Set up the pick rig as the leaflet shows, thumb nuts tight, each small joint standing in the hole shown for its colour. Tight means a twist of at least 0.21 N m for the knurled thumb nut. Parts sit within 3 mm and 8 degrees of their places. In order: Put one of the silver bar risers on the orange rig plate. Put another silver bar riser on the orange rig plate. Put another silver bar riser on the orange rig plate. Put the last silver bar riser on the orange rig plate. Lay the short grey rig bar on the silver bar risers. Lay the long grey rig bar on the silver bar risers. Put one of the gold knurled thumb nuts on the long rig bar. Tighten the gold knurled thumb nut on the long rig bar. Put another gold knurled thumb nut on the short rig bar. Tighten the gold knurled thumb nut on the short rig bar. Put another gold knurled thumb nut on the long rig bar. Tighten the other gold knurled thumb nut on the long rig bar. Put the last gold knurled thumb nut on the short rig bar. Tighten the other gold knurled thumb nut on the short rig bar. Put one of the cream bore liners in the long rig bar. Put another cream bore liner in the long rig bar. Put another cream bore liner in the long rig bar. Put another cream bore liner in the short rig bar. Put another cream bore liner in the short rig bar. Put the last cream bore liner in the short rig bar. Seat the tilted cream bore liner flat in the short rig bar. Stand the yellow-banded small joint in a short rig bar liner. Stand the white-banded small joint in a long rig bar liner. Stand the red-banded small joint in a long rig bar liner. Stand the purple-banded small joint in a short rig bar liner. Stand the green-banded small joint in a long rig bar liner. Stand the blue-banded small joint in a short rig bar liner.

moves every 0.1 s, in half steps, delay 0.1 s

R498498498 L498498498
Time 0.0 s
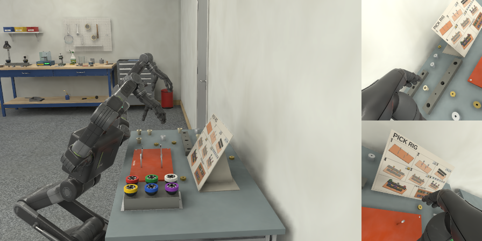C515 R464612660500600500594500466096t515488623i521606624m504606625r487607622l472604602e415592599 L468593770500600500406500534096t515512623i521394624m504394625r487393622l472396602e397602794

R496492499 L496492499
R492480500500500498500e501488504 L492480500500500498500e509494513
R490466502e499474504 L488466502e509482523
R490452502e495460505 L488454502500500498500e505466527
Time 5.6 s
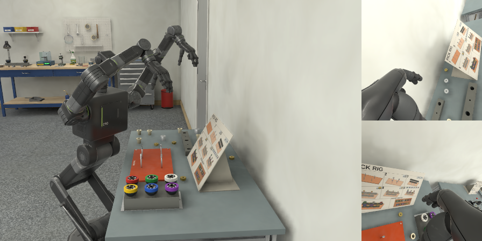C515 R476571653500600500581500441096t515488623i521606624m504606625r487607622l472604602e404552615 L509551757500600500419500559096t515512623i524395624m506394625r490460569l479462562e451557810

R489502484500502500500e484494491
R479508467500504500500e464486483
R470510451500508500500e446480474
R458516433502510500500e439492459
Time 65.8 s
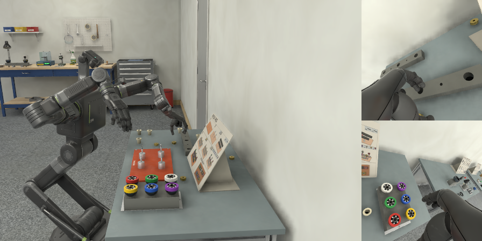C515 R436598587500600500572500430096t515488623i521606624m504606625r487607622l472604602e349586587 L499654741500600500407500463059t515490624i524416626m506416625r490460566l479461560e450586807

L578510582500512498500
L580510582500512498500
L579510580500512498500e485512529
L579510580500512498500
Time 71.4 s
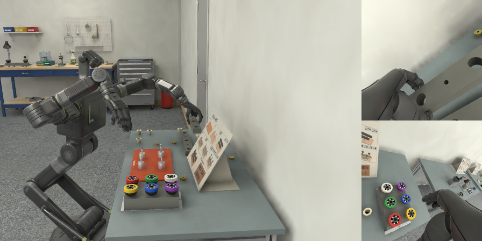C515 R436598587500600500572500430096t515488623i521606624m504606625r487607622l472604602e349586587 L516642751501600500400501491044t515482624i524423626m507423626r490458556l478458551e446583814

L424494413e516480458
L424494413e517478452
L424494415e519482443
L422494414500502502500e520486437
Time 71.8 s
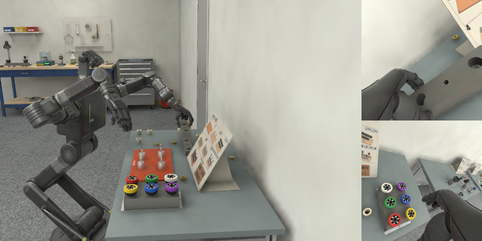C515 R436598587500600500572500430096t515488623i521606624m504606625r487607622l472604602e349586587 L502642735501600500400501491044t515482624i524423626m507423626r490458556l478458551e448580807

L422494414e519484429
L422494414e516482425
L424494417e513484420
L424494415e509484413
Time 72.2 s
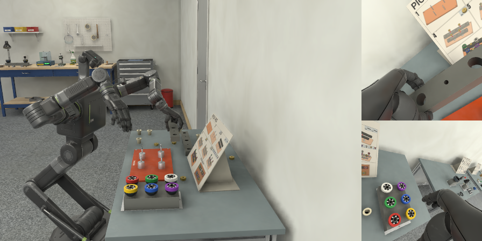C515 R436598587500600500572500430096t515488623i521606624m504606625r487607622l472604602e349586587 L486642717500600501400500492044t515482624i524423626m507423626r490458556l478458551e452577792

L424496417e506490409
L424494415e501492404
L424496415e495492401
L424492415e489492402
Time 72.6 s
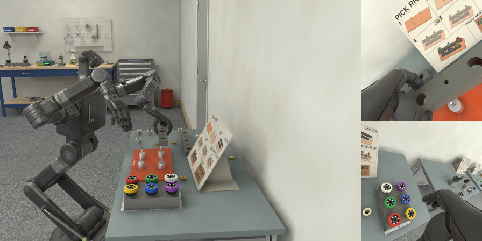C515 R436598587500600500572500430096t515488623i521606624m504606625r487607622l472604602e349586587 L471643699500600501400500492044t515482624i524423626m507423626r490458556l478458551e454575774

L424494415e482496398
L424492417e476498401
L425498419e479518406
Re498498500 L438512435e489548423
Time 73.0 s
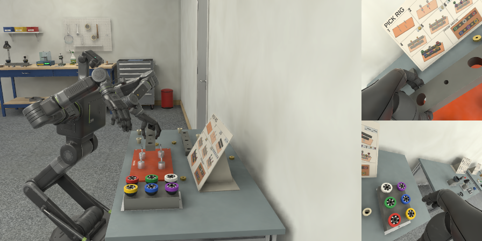C515 R436598587500600500572500430096t515488623i521606624m504606625r487607622l472604602e350586587 L453642679500600501400500492044t515482624i524423626m507423626r490458556l478458551e449575748

L456526454e499568443
L477532478e504562467
L493522493e503540483
L498510502
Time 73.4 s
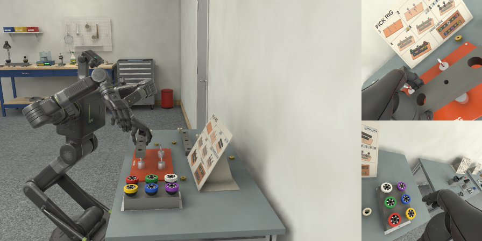C515 R436598587500600500572500430096t515488623i521606624m504606625r487607622l472604602e350585587 L446648670500600501400500492044t515482624i524423626m507423626r490458556l478458551e450587740

L496498503498502500500
hold
L498494502
hold
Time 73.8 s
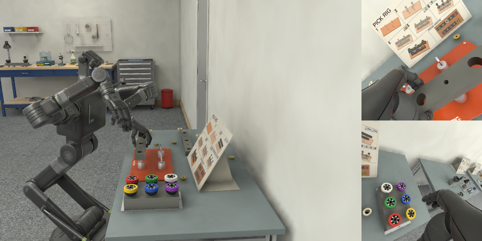C515 R436598587500600500572500430096t515488623i521606624m504606625r487607622l472604602e350585587 L445649670500600500400500493044t515482624i524423626m507423626r490458556l478458551e450588740

hold
L501494504
L501494506
hold
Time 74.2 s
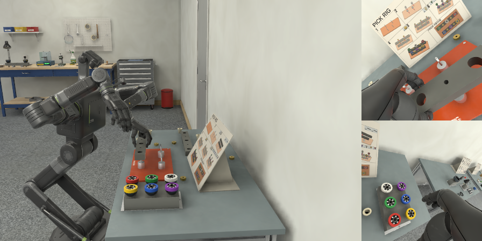C515 R436598587500600500572500430096t515488623i521606624m504606625r487607622l472604602e350585587 L446649670500600500400500493044t515482624i524423626m507423626r490458556l478458551e450588740

hold
hold
L498496502
L498498502e498512492
L496500503502500500500e500522492
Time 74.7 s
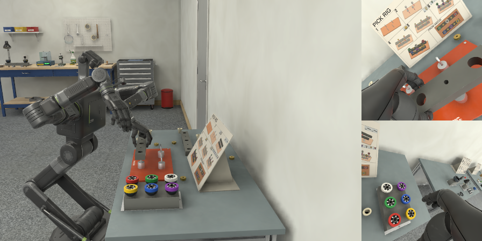C515 R436598587500600500572500430096t515488623i521606624m504606625r487607622l472604602e350585587 L446650670500600500400500493044t515482624i524423626m507423626r490458556l478458551e450588741

L496502503e500524492
L498506502e501522494
L500504502e499512494
L498506502e499508496
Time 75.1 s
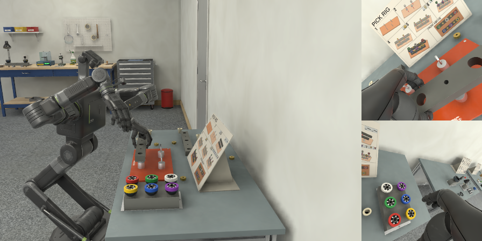C515 R436598587500600500572500430096t515488623i521606624m504606625r487607622l472604602e349585587 L446652670500600501400500493044t515482624i524423626m507423626r490458556l478458551e451593740

L498504502e499504496
L498506502e499506496
L498506502m499517494r500499499e500504498
L498504502e500506498
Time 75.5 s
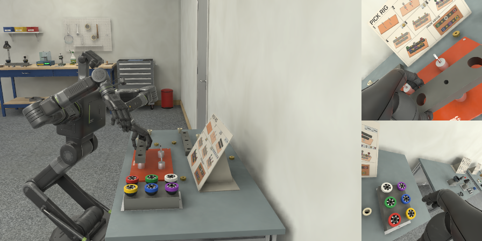C515 R436598587500600500572500430096t515488623i521606624m504606625r487607622l472604602e350585587 L446654670500600501400500493044t515482624i524423626m507423626r490458556l478458551e451594740

L498506502e500504498
L498506502e499508496
L498506502e499514496
L498504502e502524500
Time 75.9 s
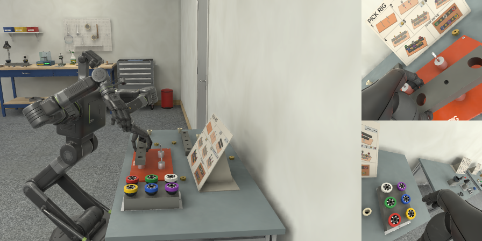C515 R436598587500600500572500430096t515488623i521606624m504606625r487607622l472604602e350585587 L446656670500600501400500493044t515482624i524423626m507423625r490457556l478458551e451597740

L498504502e502524500
L498506502
L498506502
L498506502
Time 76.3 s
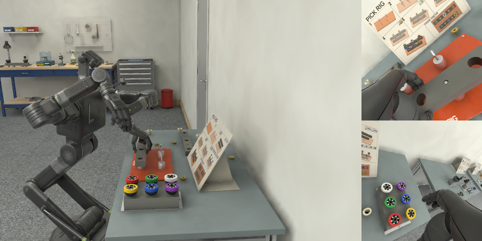C515 R436598587500600500572500430096t515488623i521606624m504606625r487607622l472604602e350585587 L446659670500600501400500493044t515482624i524423626m507423625r490457556l478458551e451601740

L498504502
L498504502
L498506502
L498508502t501483497i499509499m500509498
